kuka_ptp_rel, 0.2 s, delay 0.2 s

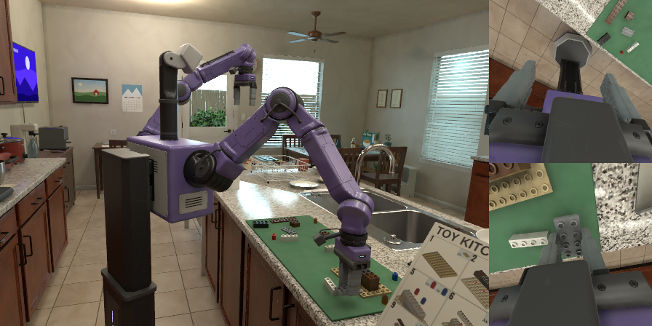R joints 154 30 -65 107 31 -43 -45, 220 -637 60, 0 0 -100, -46 -89 0, 31. L joints 154 -3 33 39 57 -159 95, 480 94 526, 0 0 -100, 0 -100 0, 94. Torso joints 809. Base. Camera -520 -1046 523, 65 74 -18, 75 -66 3

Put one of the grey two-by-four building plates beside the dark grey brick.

R: PTP_REL {A1 -3.28, A2 -4.05, A3 2.02, A4 -0.25, A5 4.95, A6 -2.81, A7 15.50}
R: GRIP(0.0)
L: PTP_REL {A1 0.16, A2 0.15, A3 0.03, A4 0.30, A5 -0.33, A6 0.34, A7 -0.30}
